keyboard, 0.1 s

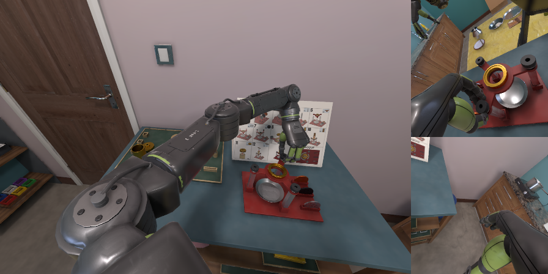R 495 324 -63, 0 100 0, 77 0 63, 96, tips 15 -12 123, 21 106 124, 4 106 125, -13 107 122, -28 104 102. L 298 423 422, 1 100 0, -19 0 98, 21, tips 13 -28 124, 24 -64 125, 6 -63 124, -10 -42 56, -22 -42 51. Base. Head 51 38. Camera 575, 0 62 79, 100 0 0

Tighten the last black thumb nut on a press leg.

L> q3 z8 thumb 0 1 0 index 0 -1 0 middle 0 -1 0
